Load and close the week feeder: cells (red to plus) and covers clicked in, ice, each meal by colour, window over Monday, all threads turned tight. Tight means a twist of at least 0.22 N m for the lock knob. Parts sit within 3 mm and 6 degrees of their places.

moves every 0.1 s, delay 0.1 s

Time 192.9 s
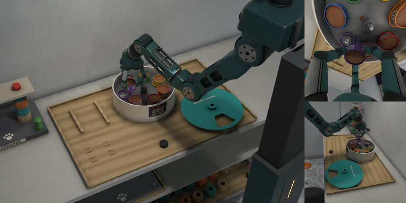C542 R470796608489599492558499418050t500466652i529516652m472516652e537761558

R488519510500495502500
R495519503
R499514499501499501500
R500507498
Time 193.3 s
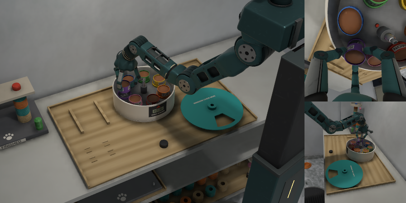C542 R465804613489599491563500423050t500466652i529516652m472516652e533756562

R500503499
hold
hold
hold
R501505499501500499500
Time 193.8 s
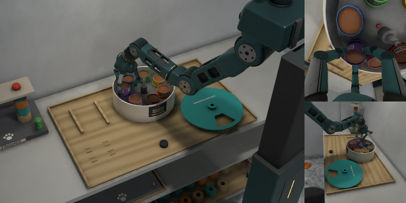C542 R465805612489599491564501423050t500466652i529516652m472516652e533757562

R501509499502500499500
R500510499
R500509499
R500508500
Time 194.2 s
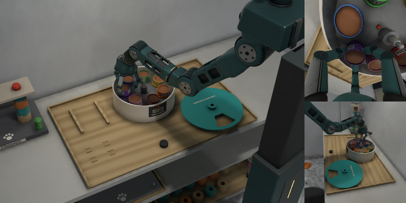C542 R466808612490599493564501423050t500466652i529516652m472516652e534757561

R500507500
hold
hold
R500500500500501500500t500508498i491494497m509494497
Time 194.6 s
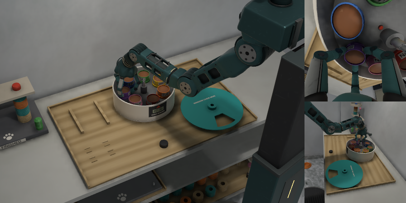C542 R466811612489599493564501423050t500466652i529516652m472516652e534757561

Rt500503499i497498499m503498499
R500499500501500500500t500499500i501500500m499500500
R501498500t500499500i501501500
R501491500t500498500i501501500m499501500
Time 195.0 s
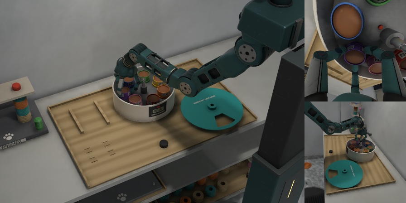C542 R466811612489599494563502423052t500465652i529517652m471517652e534757561

R504481500500501500500t500498500i502501500m498501500
R514468499500503499500t500497500i502501500m498501500
R527460497500506498500t500498500i503501500m497502500
R541461496499509498500
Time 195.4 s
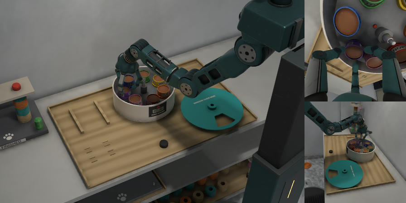C542 R470800612490599495561502421058t500462652i532518652m469518652e536760560

R552470494499511498500
R558484494499512497500
R560496494499512496500
R562506494500513496500
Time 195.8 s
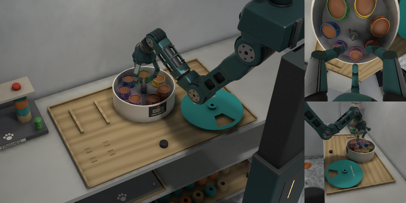C542 R492790609491600496547500412061t500461652i533519652m467519652e547767555

R561512493500513497500
R561517493500513497500
R560520494500512497500
R558522494500512497500
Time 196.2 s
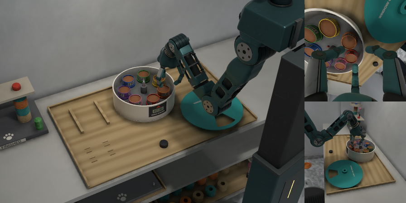C542 R515794607494600497531499405061t500461652i533519652m467519652e559773548

R558524494500512497500
R556526494500512497500
R555527494501512497500
R553526495501511497500
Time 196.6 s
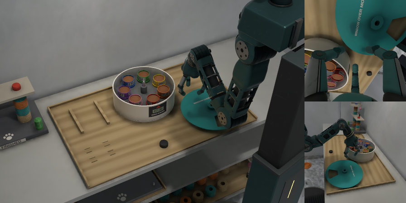C542 R544806604497600498511499401061t500461652i533519652m467519652e574777532

R549525495501510498500
R536519496501508498500
R523512497501505498500
R511507499
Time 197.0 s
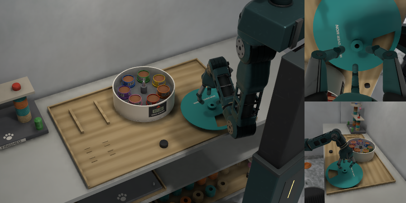C542 R562815602499600500498500400061t500461652i533519652m467519652e577777523

R503504500
R500502501
hold
R500501500
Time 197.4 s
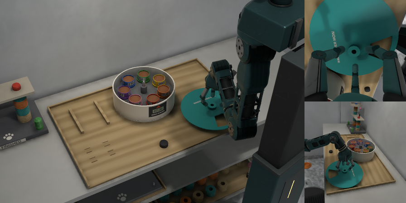C542 R564817601500600500497500400061t500461652i533519652m467519652e577777522

R500500500500501500500
R500500500
R499500500500500500500
R499501500t500503500i498499500m502499500
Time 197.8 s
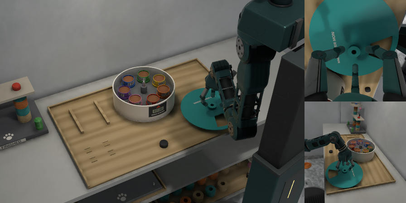C542 R564817602500600500496500400061t500461652i533519652m467519652e577777522

R499506501t500505500i496498500m504498500
R499512501500501500500i496498500
R499513501t500505500i496498500m504498500
R499511500t500505500i496498500m504498500
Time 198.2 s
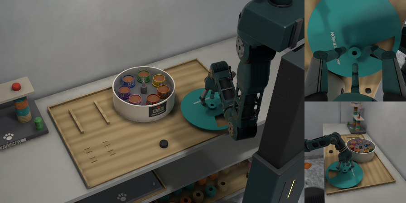C542 R564820602500600500495500400053t500466652i530517652m470517652e578777522

R500508500t500505500i496498500m504498500
R500505500t500505500i496498500m504498500
Rt500505500i496498500m504498500
Rt500505500i496498500m504498500
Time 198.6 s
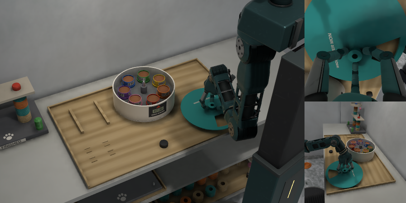C542 R563823602500600500495500400043t500471652i526515652m474515652e578777521

Rt500499500i496498500m504498500
Ri499499500m499500500
Rt500511496i488493495m512493495
Rt500522491i476486487m524486487
Rt500528486i468482478m532481479
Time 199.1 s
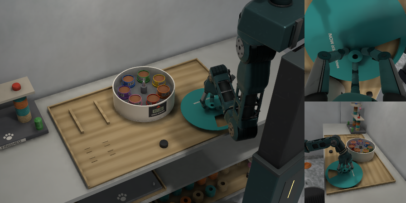C542 R563823602500600500495500400036t500475652i522513652m477513652e578777521

Rt500526487i469482479
hold
Rt500524488
R500498500
R500491500
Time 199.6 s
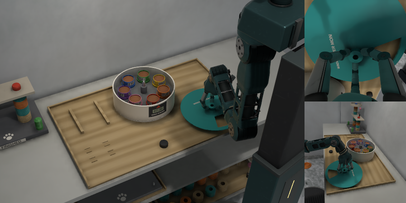C542 R563823602500600500495500400033t500477651i521512652m477513652e578777521

R499480500
R493464502
R486450503
R480444504i469483480m532482479
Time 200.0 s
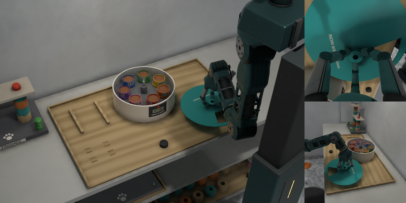C542 R561812602500600500495500400033t500477651i521512651m477513652e576777526

R476447505i469484480m532482479
R466460507i469484480m533482479
R455473510i469484480m533483479
R445481511i469484480m533483479
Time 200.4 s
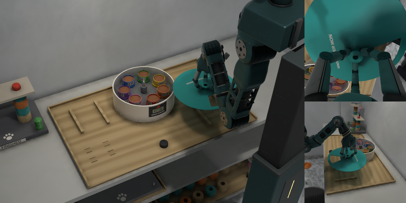C542 R549793605500600501495501400033t500477651i521512651m477513652e568776542

R439485512i469484480m533483479
R438489512i469484480m533483479
R438492512i469484480m533483479
R438499512500500501500i468485480m533483479
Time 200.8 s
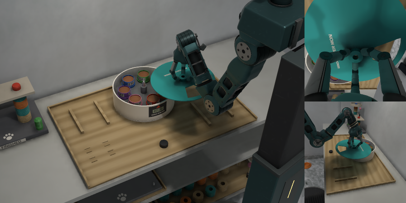C542 R526788610501600500495500400033t500477651i521512651m477513652e557771551

R439506512i468485480m533483479
R441510512i468485480m533483479
R446509511i468485480m533483479
R460506508i468485480m533483479
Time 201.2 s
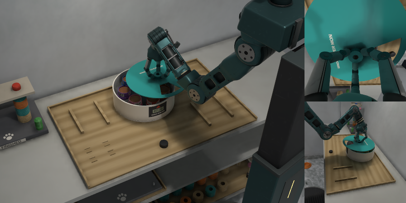C542 R497790616501600499495499400033t500477651i521512651m477513652e538760560

R475504505i468485480m533483479
R489503503i468485480m533484479
R498502501i468485480m533484479
R501502500i468486480m533484479
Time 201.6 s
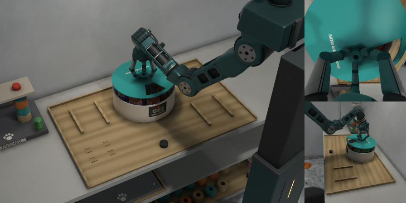C542 R487792618501600500495500400033t500477651i521512651m477513652e534757561

R501501500i468486480m533484479
Ri468486480m534484479
Ri468486480m534484479
Ri468486480m534484479
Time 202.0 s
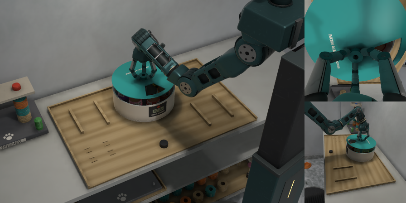C542 R487793618500600500495500400033t500477651i521512651m477513652e534757561

Ri468486480m534484479
R500500500i468486481m534484479
R501503501501501501500i468487481m534484479
R501505501501502501500i467487481m534484479
R501507501i467487481m534484479
R500509501i467487481m534484479
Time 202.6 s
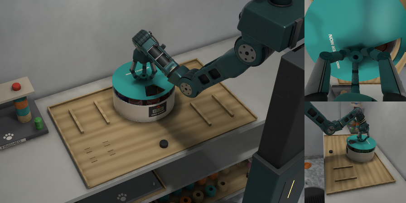C542 R487795618499600501494501400033t500477651i521512652m477513652e535758560

R501511500i467487481m534484479
R500512500i467487481m534484479
R500511500i467487481m534484479
R500509499i467487480m534484478
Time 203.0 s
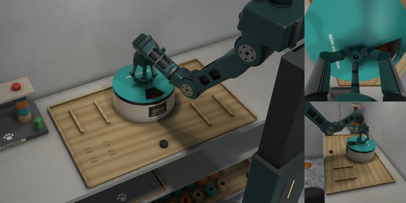C542 R487799618499600501493501400033t500477651i521512652m477513652e536759560

R500506499t500523488i467487480m535484478
R500504500501500501500i467487480m535484478
Ri467487480m535484478
Ri467487480m535484478
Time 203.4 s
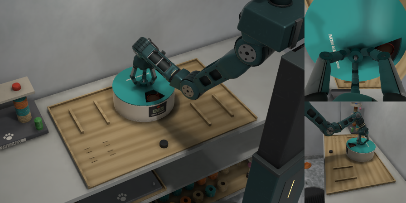C542 R487803618499600501493501400033t500477651i521512651m477513652e536760559

Ri467487480m535484478
Ri467487480m535484478
R500500500t500518492i475489487m527488485
R500500500500500499500t500506498i491496497m510496497
Rt500499500i500500501m500500501
R500499500t500499500i501500500m499500500
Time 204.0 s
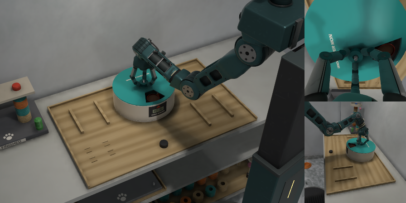C542 R487803618499600501493501400035t500476652i522513652m476514652e536760559

R501499500t500499499i501501499m499501499
R501499500t500499499i501501499m499501499
R501497500t500496499i503502499m497502499
R501490499t500497500
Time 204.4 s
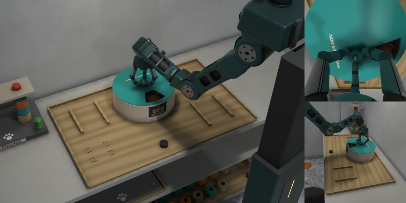C542 R488802618500600501493501400041t500473651i524514652m474515652e536760559

R501482497i502501500m498501500
R504474485t500498501i501501501m500500501
R508471471t500498501i501501501
R514482456t500498501
